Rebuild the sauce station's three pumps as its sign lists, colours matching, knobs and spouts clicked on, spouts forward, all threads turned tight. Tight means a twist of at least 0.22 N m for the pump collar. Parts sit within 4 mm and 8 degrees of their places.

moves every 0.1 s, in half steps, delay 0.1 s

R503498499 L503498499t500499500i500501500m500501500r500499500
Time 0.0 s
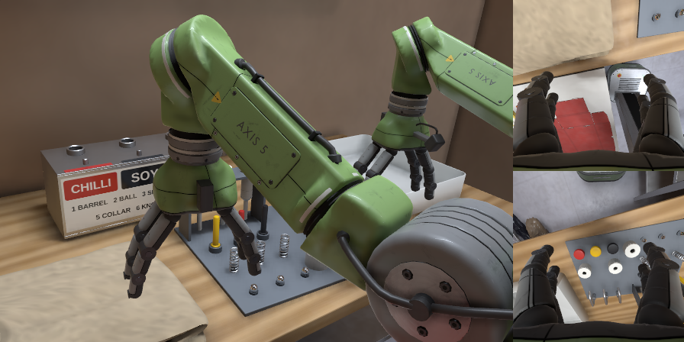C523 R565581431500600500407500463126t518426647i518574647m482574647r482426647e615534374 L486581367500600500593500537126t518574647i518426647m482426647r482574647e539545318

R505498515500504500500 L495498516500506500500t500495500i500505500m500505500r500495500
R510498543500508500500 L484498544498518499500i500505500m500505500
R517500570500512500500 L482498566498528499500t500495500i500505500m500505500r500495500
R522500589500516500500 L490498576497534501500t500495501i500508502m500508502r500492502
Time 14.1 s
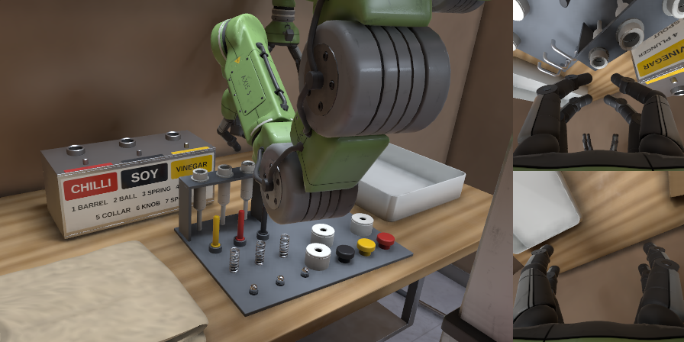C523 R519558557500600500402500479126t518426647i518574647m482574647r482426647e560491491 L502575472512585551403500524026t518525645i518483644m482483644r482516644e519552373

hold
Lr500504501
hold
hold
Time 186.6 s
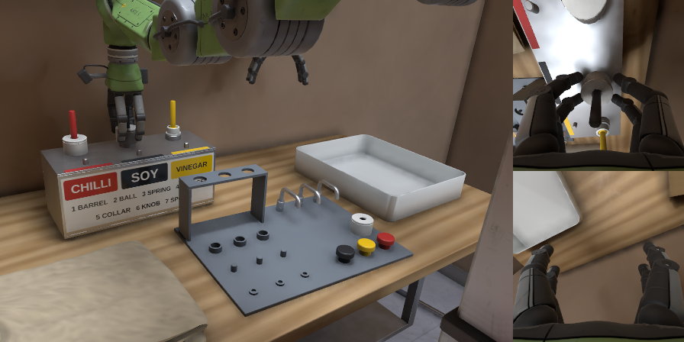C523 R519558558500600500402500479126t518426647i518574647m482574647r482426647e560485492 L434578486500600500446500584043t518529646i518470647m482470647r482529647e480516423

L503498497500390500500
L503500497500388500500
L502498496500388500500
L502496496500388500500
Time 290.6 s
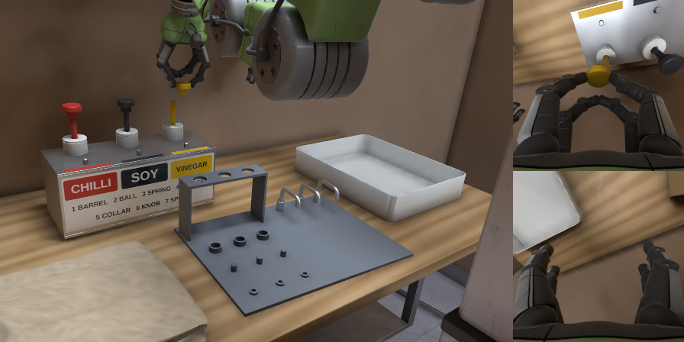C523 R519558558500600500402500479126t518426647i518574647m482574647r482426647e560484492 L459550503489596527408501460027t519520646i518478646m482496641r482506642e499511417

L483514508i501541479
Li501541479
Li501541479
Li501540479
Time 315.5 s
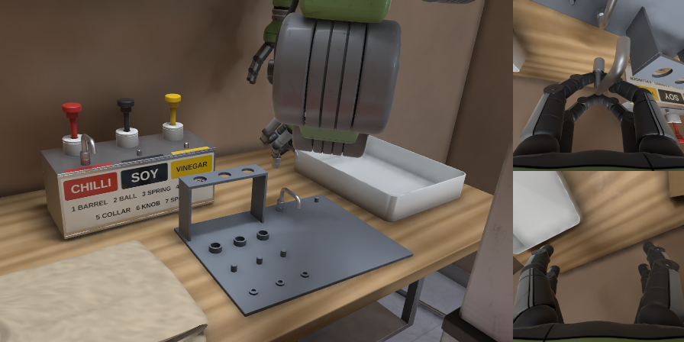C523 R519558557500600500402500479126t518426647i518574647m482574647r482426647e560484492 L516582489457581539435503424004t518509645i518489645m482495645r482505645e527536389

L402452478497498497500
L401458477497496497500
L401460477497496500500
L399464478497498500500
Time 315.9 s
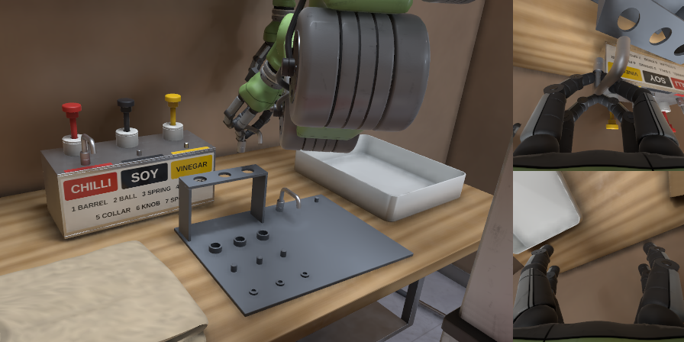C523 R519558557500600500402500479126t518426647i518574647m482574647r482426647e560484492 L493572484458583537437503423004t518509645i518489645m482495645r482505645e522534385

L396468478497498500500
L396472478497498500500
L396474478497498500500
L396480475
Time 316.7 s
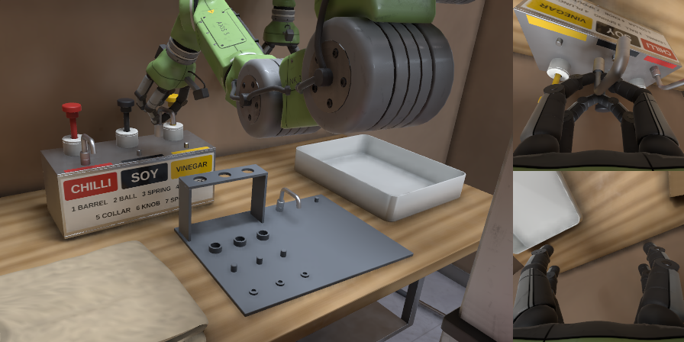C523 R519558557500600500402500479126t518426647i518574647m482574647r482426647e560484492 L449564476459585533439501421004t518509645i518489645m482495645r482505645e510531388

L461526490
L485518492
L496504496
L503500497
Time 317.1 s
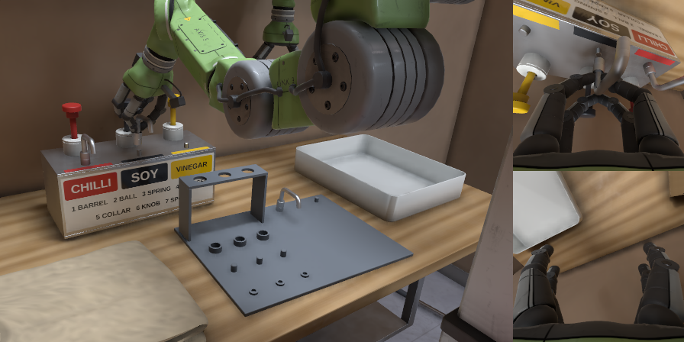C523 R519558557500600500402500479126t518426647i518574647m482574647r482426647e560484492 L441568474459585532439500421004t518509645i518489645m482495645r482505645e507531389

hold
hold
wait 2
L504500499
hold
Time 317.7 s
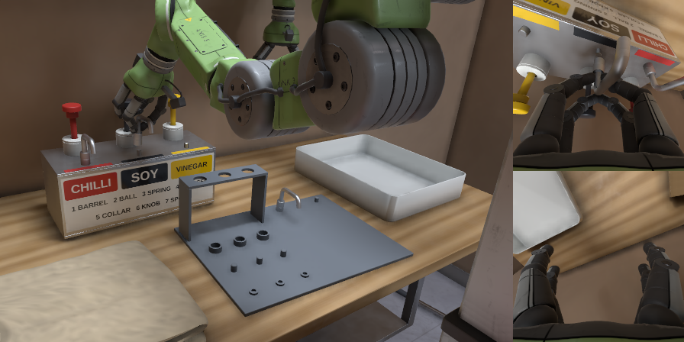C523 R519558557500600500402500479126t518426647i518574647m482574647r482426647e560484492 L441568474459585532439500421004t518509645i518489645m482495645r482505645e507532389

hold
hold
L497508497503502494500
L496518496505502490500
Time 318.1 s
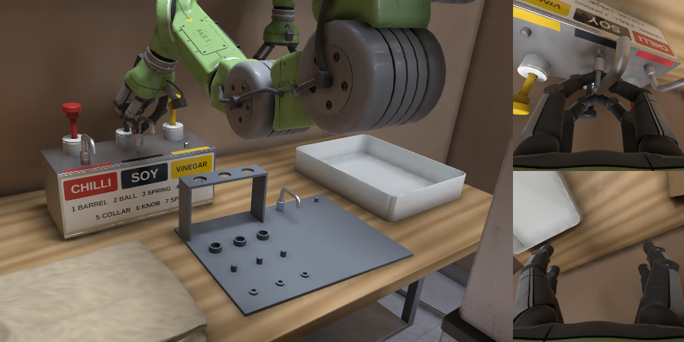C523 R519558557500600500402500479126t518426647i518574647m482574647r482426647e560484492 L442568474459585532439500421004t518509645i518489645m482495645r482505645e507532389

L499522496
L500518497
L500510497
hold
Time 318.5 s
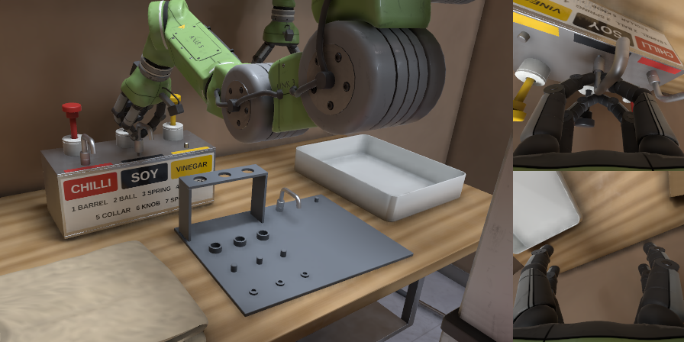C523 R519558557500600500402500479126t518426647i518574647m482574647r482426647e560484492 L441572474463586534438504421004t518509645i518489645m482495645r482505645e506533389

hold
L503512497500502500500
L501524499500504500500
L500530497
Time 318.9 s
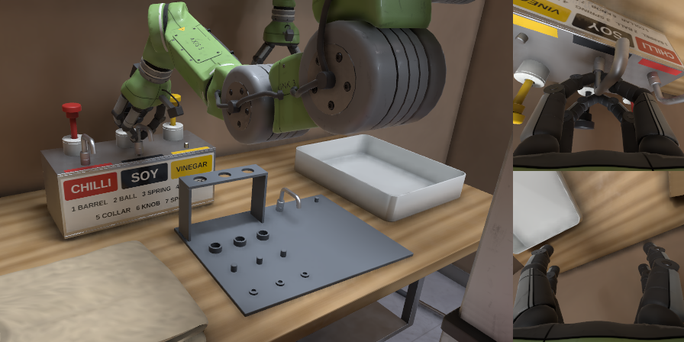C523 R519558557500600500402500479126t518426647i518574647m482574647r482426647e560484492 L441574474463586534438504422004t518509645i518489645m482495645r482505645e506533388

L502536496
L502540496
L500542497
L500542497
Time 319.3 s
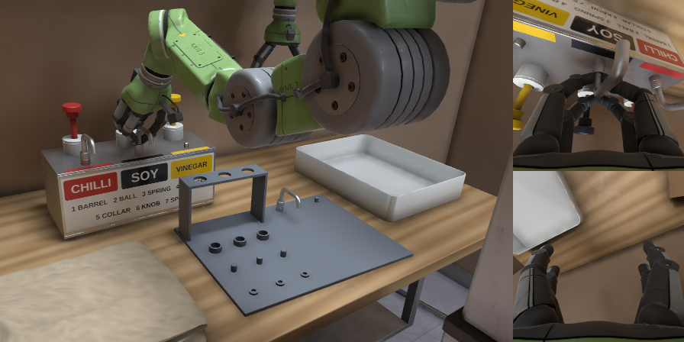C523 R520558557500600500402500479126t518426647i518574647m482574647r482426647e559484492 L441575474463586536437505423004t518509645i518489645m482495645r482505645e506534388

L500540497
L500526497
L500510497
L500498497
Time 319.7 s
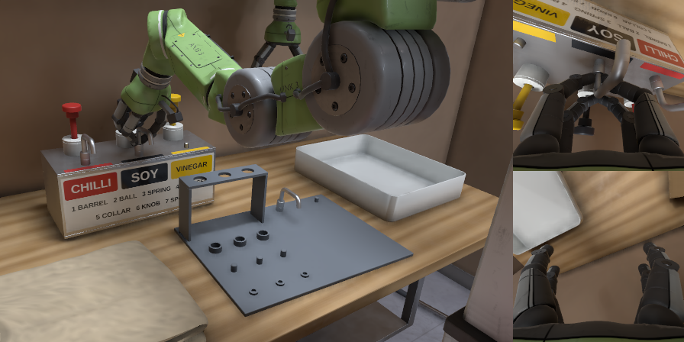C523 R520558557500600500402500479126t518426647i518574647m482574647r482426647e559484492 L441575474463586536437505423004t518509645i518488645m482495645r482505645e506534389

L503490497
L503488497501500501500
L501488499
L501488499
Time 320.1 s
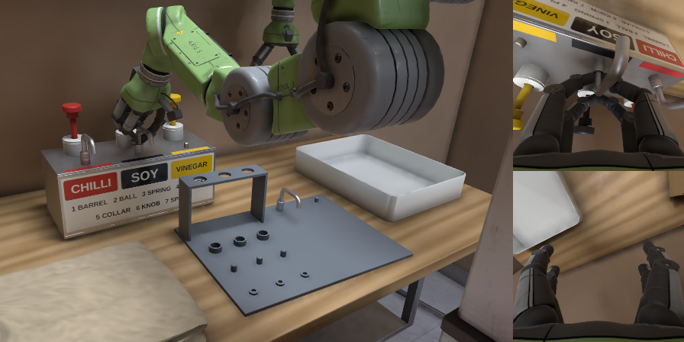C523 R519559558500600500402500479126t518426647i518574647m482574647r482426647e560484492 L441575474464587535437505423004t518509645i518489646m482495645r482505645e506533388

hold
L501490499
hold
Lt500488495i500517492m500516492r500483491
L501494499t500496499i500506498m500506498r500494498
L501496499t500501500i500499500m500499500r500501500
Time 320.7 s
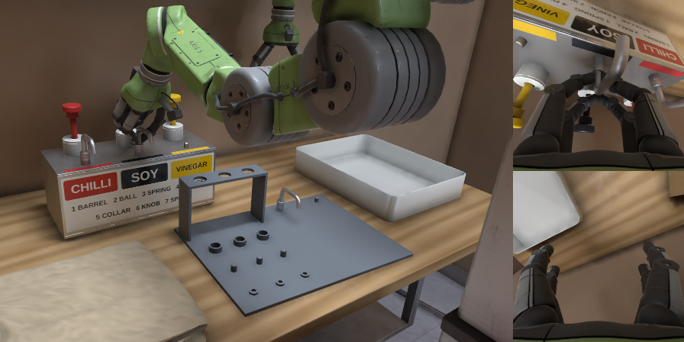C523 R519558557500600500402500479126t518426647i518574647m482574647r482426647e560484492 L441574474463586535437505423005t519509646i518489646m482495645r482505645e507533388

Li500499500r500501500
Lt500501499i500498500m500499499r500502499
Lt500502499i500498499m500498499r500502499
Lt500506500i500494500m500493500r500507500
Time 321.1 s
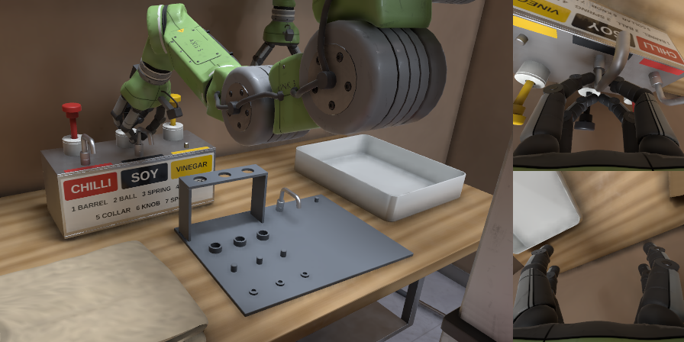C523 R519558557500600500402500479126t518426647i518574647m482574647r482426647e560484492 L441573474463586535437505423008t519511646i518487646m482493646r482507646e506533388

Lt500508500i500493500m500490501r500511501
Lt500505501i500496501m500491501
L502500496i500498501m500494501
Lr500503500
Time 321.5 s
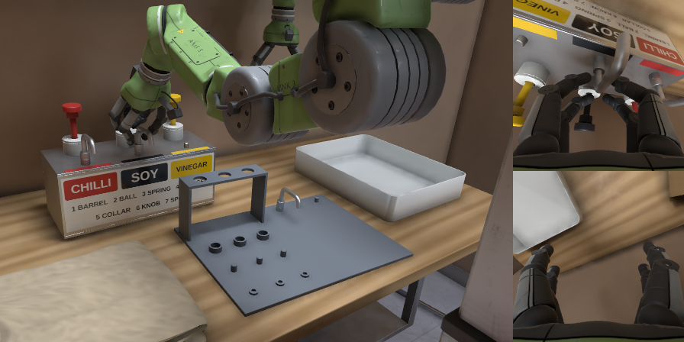C523 R519558557500600500402500479126t518426647i518574647m482574647r482426647e560484492 L441574474463586535437505423022t519519646i518481646m482484646r482516646e506533388

L502500496m500498500
L502500496t500501500r500501500
Lm500499500
hold
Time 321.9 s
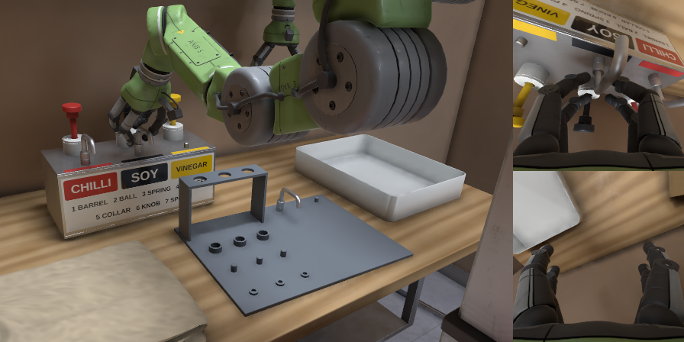C523 R519558557500600500402500479126t518426647i518574647m482574647r482426647e560484492 L441574474463586535437505423023t519519647i518481647m482481646r482519646e507533388

hold
L503468497
L506438497
L521428500
L541438503501500501500
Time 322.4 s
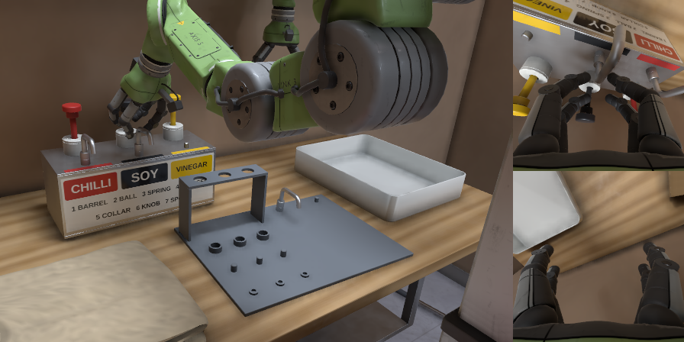C523 R519558557500600500402500479126t518426647i518574647m482574647r482426647e560484492 L442568474463586535437505423023t519520647i518481647m482481646r482519646e506531388

L569452508
L591468512501502501500
L606486512500502503500
L611502513501500504500
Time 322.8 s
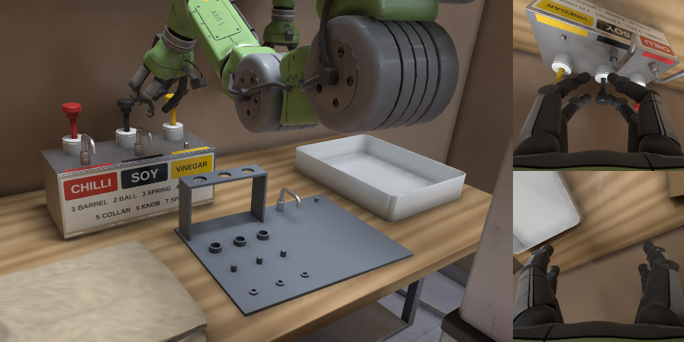C523 R519558557500600500402500479126t518426647i518574647m482574647r482426647e560484492 L454558476463585536436505423023t519520647i518481647m482481646r482519646e511529387

L614516516503500503500
L611524516503502503500
L610532514
L608540513501502501500
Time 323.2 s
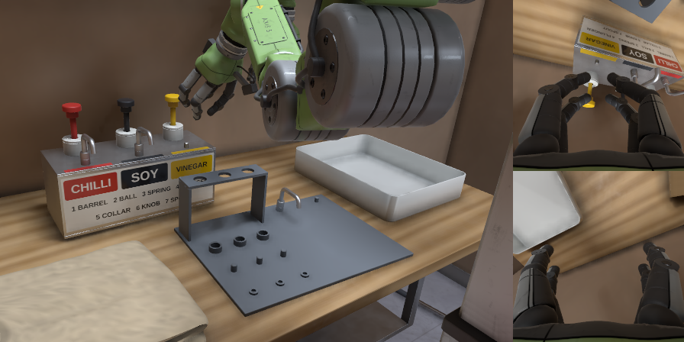C523 R519558557500600500402500479126t518426647i518574647m482574647r482426647e560484492 L478560479460584537436504423023t519520647i518481647m482481646r482519646e518530383

L606548512503500503500
L603554512503500503500
L597560512503502503500
L591566512
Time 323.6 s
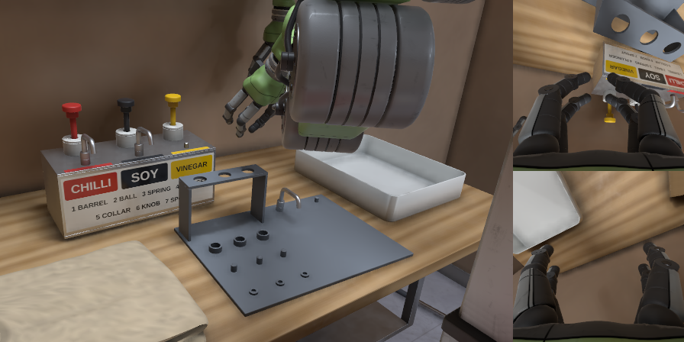C523 R519558557500600500402500479126t518426647i518574647m482574647r482426647e559484492 L500570482458582538436503423023t519520647i518481647m482481646r482519646e523533382

L582576510501502501500
L569582508
L544578504503502500500
L524564500503502500500
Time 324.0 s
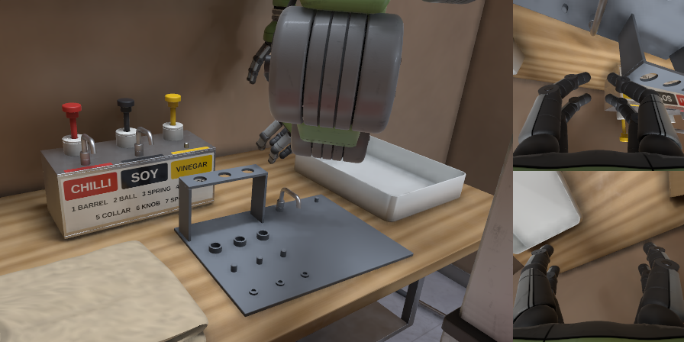C523 R519558557500600500402500479126t518426647i518574647m482574647r482426647e559484492 L517585485456581539435502424023t519520647i518481647m482481646r482519646e527537384

L509536498
L503512497
hold
hold
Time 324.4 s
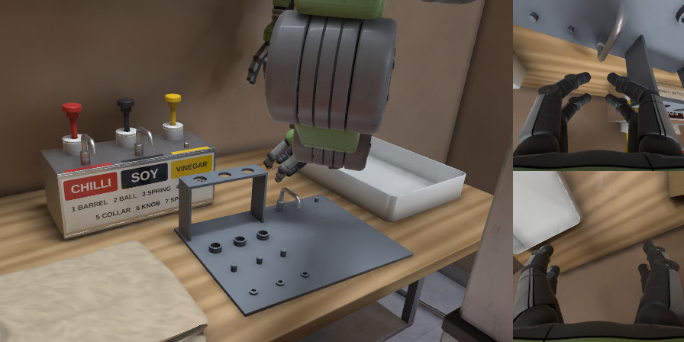C523 R519558557500600500402500479126t518426647i518574647m482574647r482426647e560484492 L520594485456580541435503424023t519520647i518481647m482481646r482519646e527539385

hold
hold
L499496499
hold
L499498499
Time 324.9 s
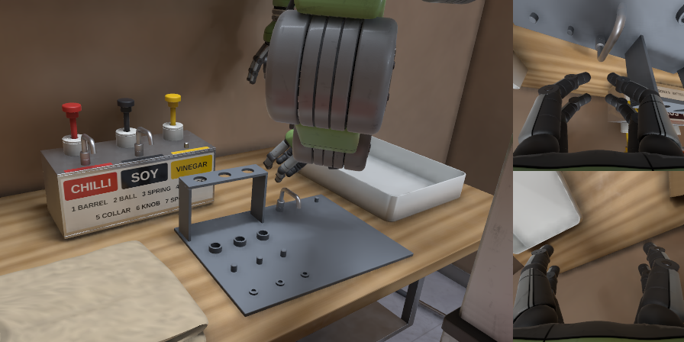C523 R519558557500600500402500479126t518426647i518574647m482574647r482426647e560484492 L520594485457580541435503424023t519520647i518481647m482481646r482519646e527539385

hold
hold
hold
L500516497
L500534497
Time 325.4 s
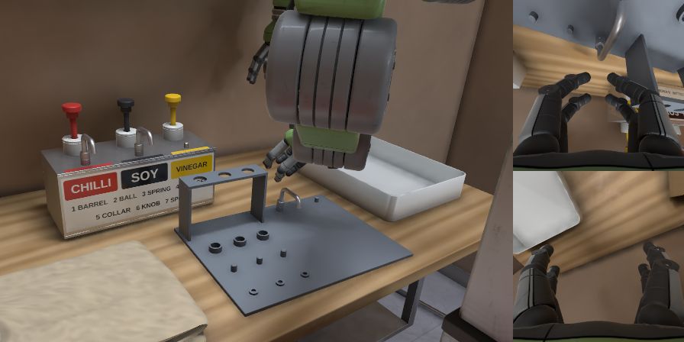C523 R519558557500600500402500479126t518426647i518574647m482574647r482426647e560484492 L520594485457580541435503424023t519520647i518481647m482481646r482519646e527539385

L500546497501500501500
L500546500t500497500i500504499m500502500r500498500
L501542499t500495500i500506499m500504500r500496500
L500536497i500505500r500496500
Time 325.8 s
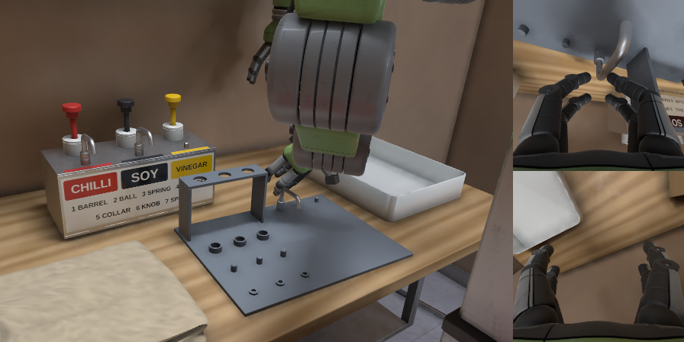C523 R519558557500600500402500479126t518426647i518574647m482574647r482426647e560484492 L520604485456580541435503424020t519518646i518482647m482482646r482518646e528541386

L500522497t500495500i500504500m500504500r500496500
Lt500495500i500504500m500504500r500496500
Lt500495500i500505500m500504500r500496500
Lt500495500i500505500m500504500r500496500
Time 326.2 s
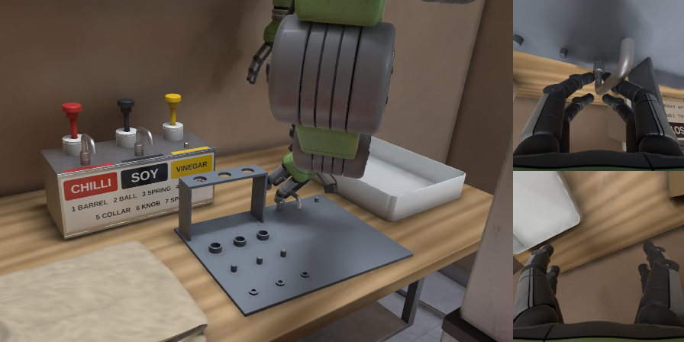C523 R519558557500600500402500479126t518426647i518574647m482574647r482426647e560484492 L520608485456580541435503424010t519513647i518487646m482486646r482514646e528542386

L500498497t499500500i500499500m500504500r500495500
Li500499499m500504500
Lt500501499m500504500r500495500
Lm500504500r500495500
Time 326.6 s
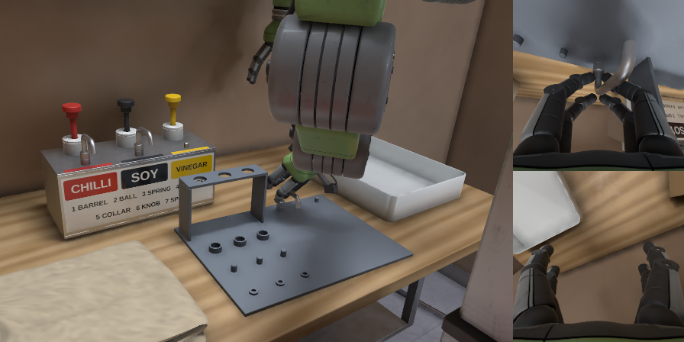C523 R519558557500600500402500479126t518426647i518574647m482574647r482426647e560484492 L520608485456580541435503424009t518512647i518487647m482490646r482509646e528542386

Lm500504500
Lt500495499i500505499m500505498r500495498
L500494497t500489496i500515494m500514493r500487493
L500470497t500483492i500523489m500522487r500478487
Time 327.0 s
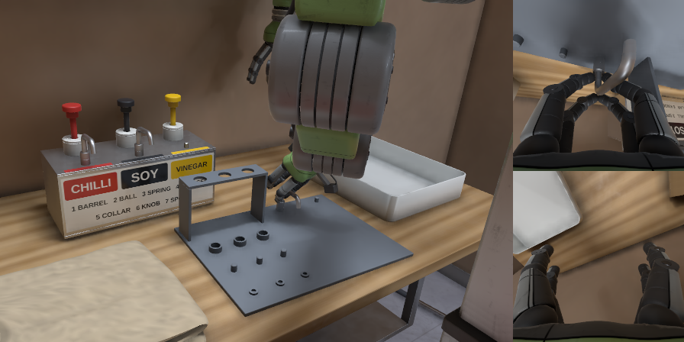C523 R519558557500600500402500479126t518426647i518574647m482574647r482426647e560484492 L520608485456580541435503424007t519511646i518488646m482493647r482506647e528542386

L500444497t500484492i500523488m500522487r500478487
L494418497t500484492i500523488m500522487r500478487
L486406499499498499500
L469404501m500522488
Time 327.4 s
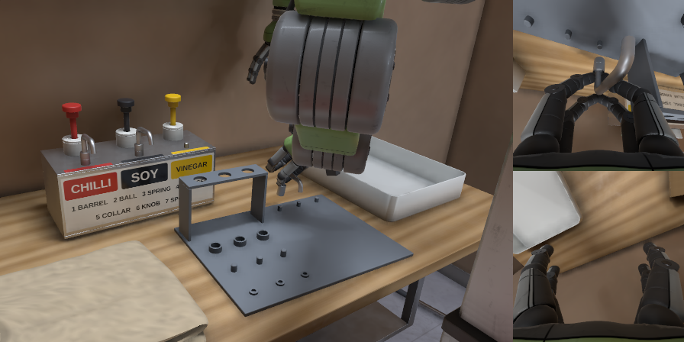C523 R519558557500600500402500479126t518426647i518574647m482574647r482426647e560484492 L519595485457580541435503424004t519509646i518489646m482495645r482505646e527540385

L450410502496498498500
L436418504496496498500
L426426505496496498500
L418436504496496498500
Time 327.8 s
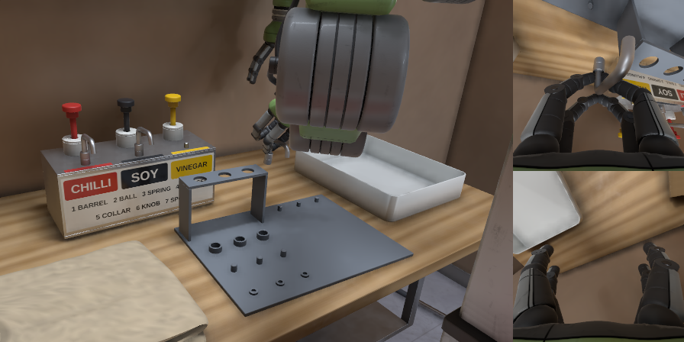C523 R519558557500600500402500479126t518426647i518574647m482574647r482426647e560484492 L509577486457582539436503423004t519509646i518489646m482495645r482505646e525535385

L412442504496496498500t500489495i500517492m500515492r500485492
L408452505t500494498i500511496m500509496r500491496
L405458505497496500500
L402468505496496498500
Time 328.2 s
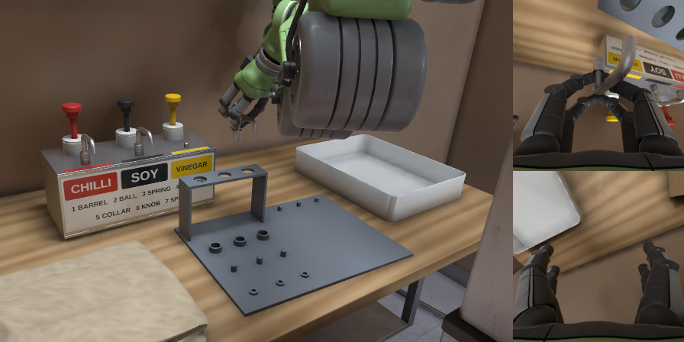C523 R519558557500600500402500479126t518426647i518574647m482574647r482426647e560484492 L492567488458583536437502422005t519510646i518489646m482494646r482505646e521531389

L401476506t500490496i500513494m500512494r500488494
L408494505497498500500
L420508504t500489495i500515493m500515493r500485493
L446522500500498500500t500487494i500518492m500517492r500483491
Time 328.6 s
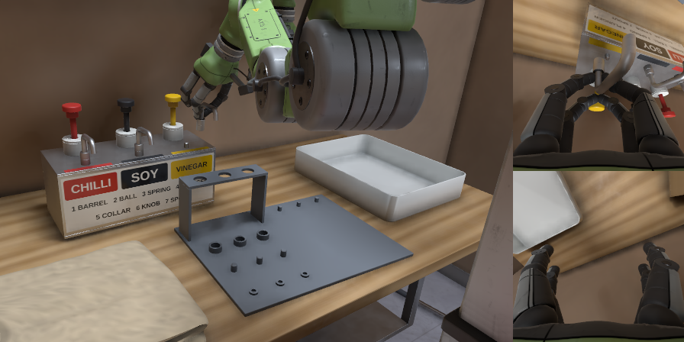C523 R519558557500600500402500479126t518426647i518574647m482574647r482426647e560484492 L470563490458585532439500421005t519510646i518489646m482494646r482505646e515528395

L472526499500498500500t500486493i500520490m500519490r500481489
L490520498t500484492i500522488m500521488r500479488
Lt500490495i500516493m500514493r500486493
Lt500493497i500511496m500509496r500491496
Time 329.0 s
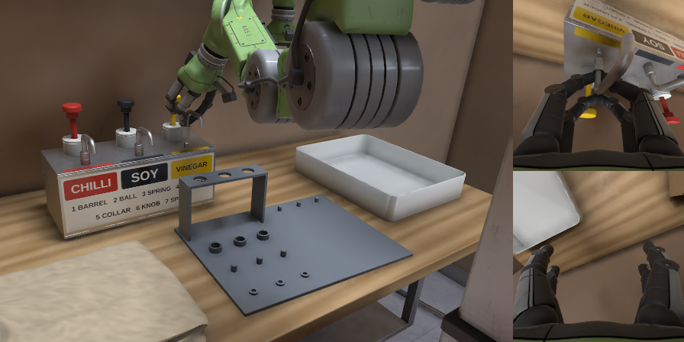C523 R519558557500600500402500479126t518426647i518574647m482574647r482426647e560484492 L464568490458585532440500420004t519509646i518489646m482495645r482505646e512529397

hold
hold
Lt500493497
L499504496497498494500
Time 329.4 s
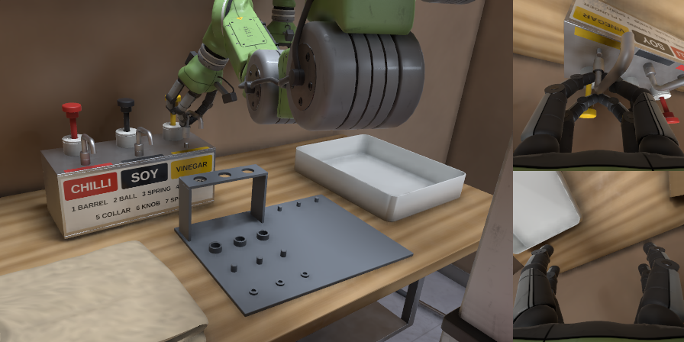C523 R519558557500600500402500479126t518426647i518574647m482574647r482426647e560484492 L464568490458585532440500420005t519510646i518489646m482494646r482505646e512529397

L494514497495496486500
L496520498495494483500
L499520499
L500514497
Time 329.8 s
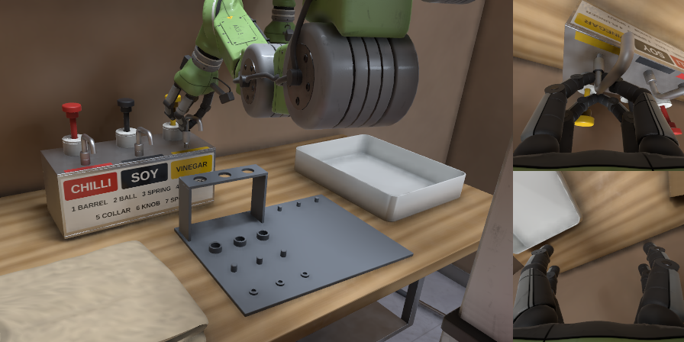C523 R519558557500600500402500479126t518426647i518574647m482574647r482426647e560484492 L463571490464589529442503419005t519510646i518489646m482494646r482505646e510528399

hold
L502500496
hold
hold
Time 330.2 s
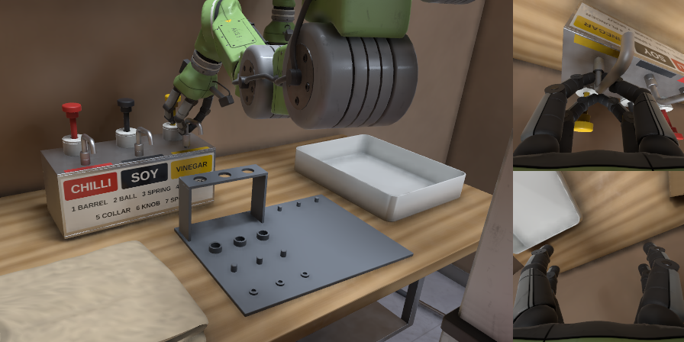C523 R519558557500600500402500479126t518426647i518574647m482574647r482426647e560484492 L463573490465589528443503418005t519510646i518489646m482494646r482505646e510528399

L500510500
L500522500500498500500
L500528497
L500534494t500492497i500512495m500511495r500489495
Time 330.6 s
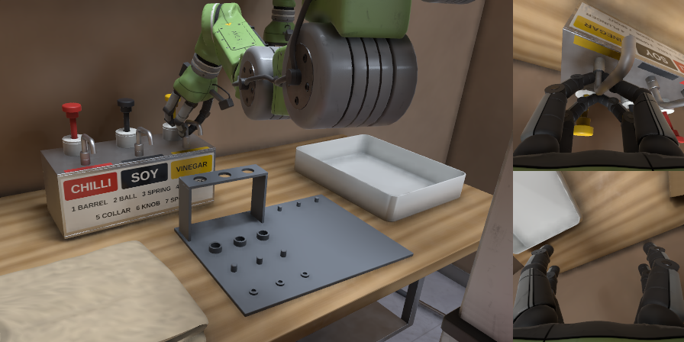C523 R519558557500600500402500479126t518426647i518574647m482574647r482426647e560484492 L463575490464589528443503418005t518510646i518489646m482494646r482505646e510529400

L500536494t500490496i500514494m500513494r500486493
L502540496t500488495i500516493m500516492r500484492
L502540496t501487494i500518492m500518490r500482490
L502538496t501485493i500520491m500520489r500480489
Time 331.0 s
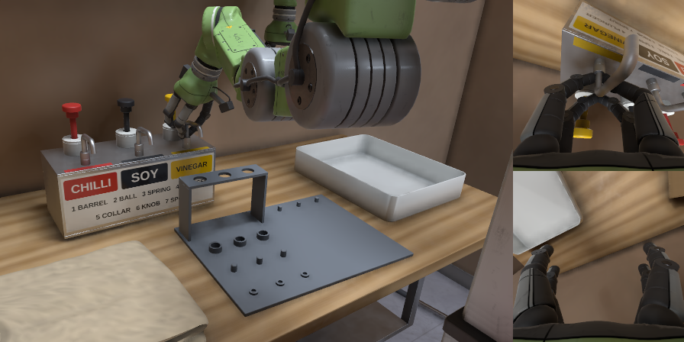C523 R520558556500600500402500479126t518426647i518574647m482574647r482426647e559484492 L463575490464589529443504418004t518510646i518490645m482494646r482505646e510529400

L500524494t501484492i500522489m500522487r500478487
L500508494i500522490m500522488
L502496496
L502488496
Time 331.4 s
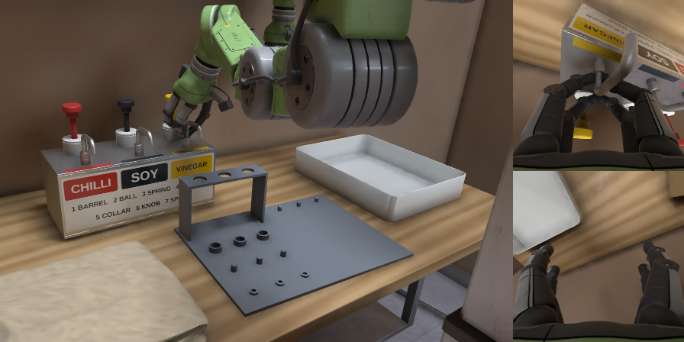C523 R519558557500600500402500479126t518426647i518574647m482574647r482426647e559484492 L463575490465589528443504418004t518510645i518489645m482495645r482505645e510529400

L503486494
L503484494t500485493i500520490m500520489r500480489
Lt500484493i500523488m500522488r500478488
hold
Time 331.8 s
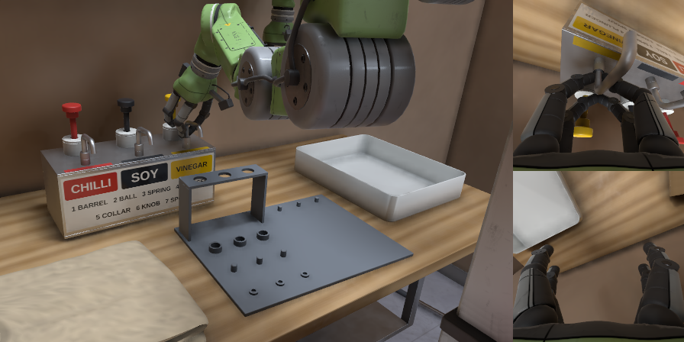C523 R519559558500600500402500479126t518426647i518574647m482574647r482426647e560484492 L463575490465589527443503418004t519509646i518489646m482495645r482505646e510529399

Lt500484492
hold
Lt500488494i500519491m500517491r500483491
L503490497t500496498i500507497m500506497r500494497
L503492497t500501500i500499500m500499500r500501500
Lt500501500m500499500r500501500
L502496496t500501500i500498500m500499500r500501500
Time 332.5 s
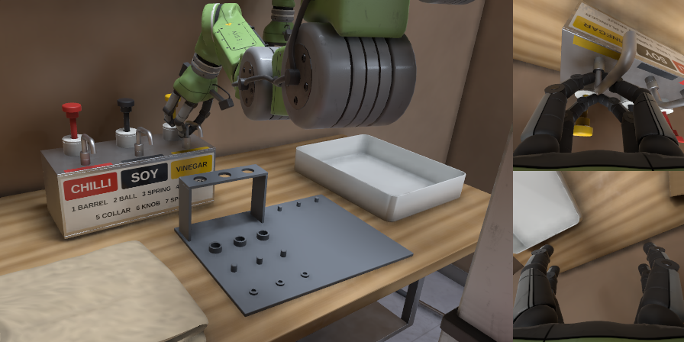C523 R519558558500600500402500479126t518426647i518574647m482574647r482426647e560484492 L463574490464589528443503418006t519511647i518489646m482494646r482506646e510529399

Lt500502500i500498500m500498500r500502500
Lt500505500i500494500m500493500r500507500
Lt500508500i500492500m500490500r500511500
Lt500506500i500494500m500491501
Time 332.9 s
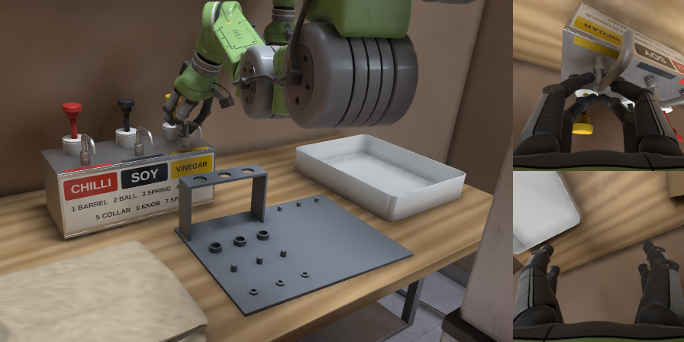C523 R519558557500600500402500479126t518426647i518574647m482574647r482426647e560484492 L463574490464589528443503418010t519513647i518486647m482492646r482508646e510528399

Li500498500m500494501r500507501
hold
Lm500498500
L502500496r500501500
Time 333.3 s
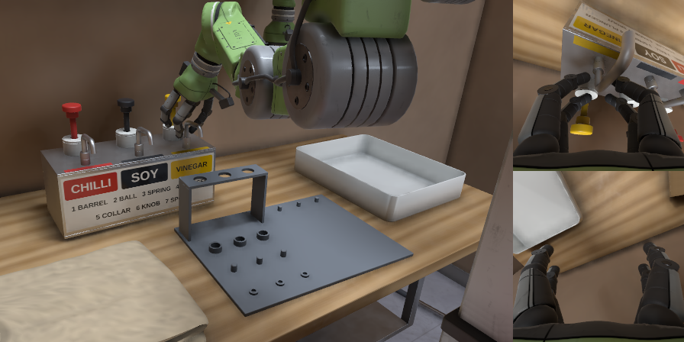C523 R519558557500600500402500479126t518426647i518574647m482574647r482426647e560484492 L463574490464589528443503418023t519519647i518480647m482482647r482519647e510528399

hold
hold
hold
L501468499
L503436494t500503500i500497500m500497500r500503500
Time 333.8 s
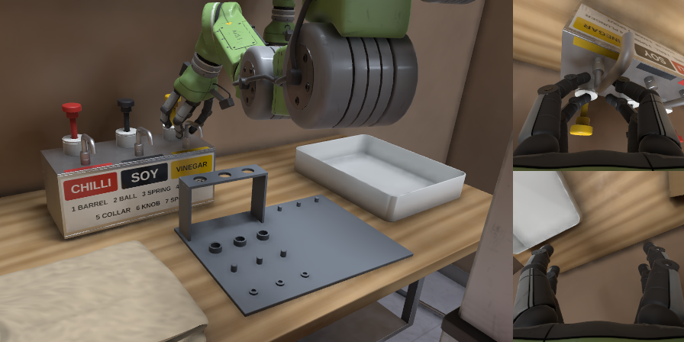C523 R519558557500600500402500479126t518426647i518574647m482574647r482426647e560484492 L463574490464589528443503418023t519519647i518481647m482481647r482519647e510529399

L511416485t500508500i500492500m500492500r500508500
L518418473t500513500i500487500m500487500r500513500
L526428460t500515500i500484500m500484500r500516500
L531448453t500511500
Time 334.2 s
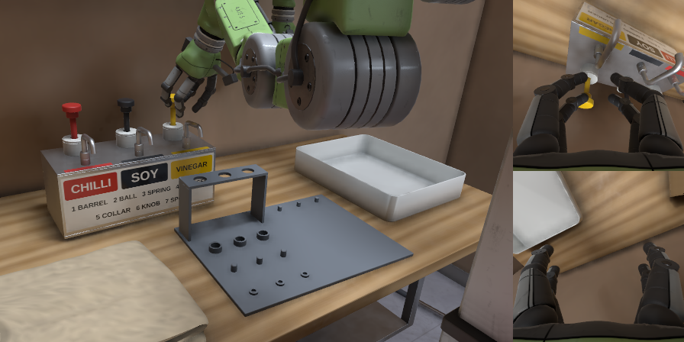C523 R519558557500600500402500479126t518426647i518574647m482574647r482426647e560484492 L465561488464589528443503418032t519525647i518476647m482476647r482524647e511524398

L526482460
L518510473
L509516486
hold
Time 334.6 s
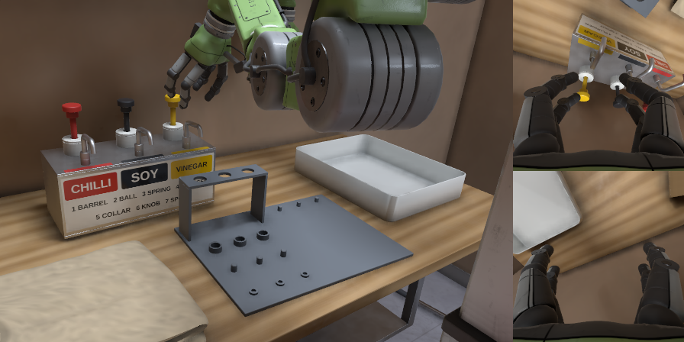C523 R519558557500600500402500479126t518426647i518574647m482574647r482426647e560484492 L470554480464589528443503418059t519538647i518463647m482463647r482537647e514524392

hold
L500500497
hold
hold
